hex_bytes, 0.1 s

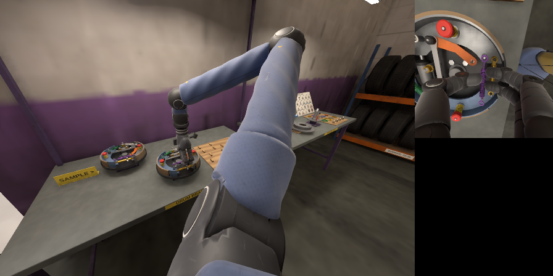R -126 472 631, 1 100 0, 50 0 -87, 5, tips 0 -15 158, 15 12 160, -15 12 160. Base. Head -76 27. Camera 578, 0 46 89, 100 0 0

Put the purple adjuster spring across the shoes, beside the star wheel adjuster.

80080280980080D7F7FFF800800800800800800800800800800800800800800
